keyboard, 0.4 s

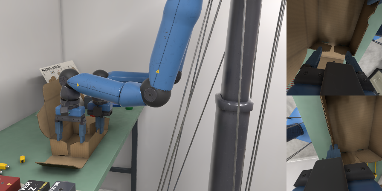R -174 421 1051, -2 100 0, -99 -2 13, 3. L -259 398 908, -2 100 0, 99 2 -14, 78. Base. Camera 478, 1 24 97, 100 -3 0

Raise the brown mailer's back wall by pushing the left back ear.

R> r5 z25 L> z2
